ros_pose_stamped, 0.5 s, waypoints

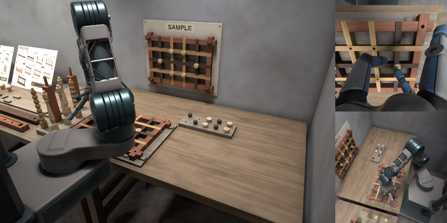R 353 181 876, 0 0 -100, 62 78 0, 33, tips 0 -26 157, 124 0 138, 0 26 158, -124 0 138. Base. Camera -240 -612 1410, 71 51 -48, 56 -82 -3
pose: {position: {x: 0.3525, y: 0.1815, z: 0.8765}, orientation: {x: -0.328, y: -0.945, z: 0.001, w: 0.002}}
gripper: {position: 0.0328}
thumb: {thumb_x: 0.0000, thumb_y: -0.0257, thumb_z: 0.1571}
index: {index_x: 0.1239, index_y: 0.0000, index_z: 0.1382}
middle: {middle_x: 0.0000, middle_y: 0.0261, middle_z: 0.1576}
ring: {ring_x: -0.1238, ring_y: 0.0000, ring_z: 0.1383}
base: {forward: 0.0000, left: 0.0000, turn_left: 0.000}

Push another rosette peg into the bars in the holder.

pose: {position: {x: 0.3525, y: 0.1817, z: 0.8649}, orientation: {x: -0.332, y: -0.943, z: 0.001, w: 0.000}}
gripper: {position: 0.0326}
thumb: {thumb_x: 0.0000, thumb_y: -0.0254, thumb_z: 0.1572}
index: {index_x: 0.1233, index_y: 0.0000, index_z: 0.1387}
middle: {middle_x: 0.0000, middle_y: 0.0251, middle_z: 0.1569}
ring: {ring_x: -0.1233, ring_y: 0.0000, ring_z: 0.1388}
base: {forward: 0.0001, left: 0.0000, turn_left: 0.000}
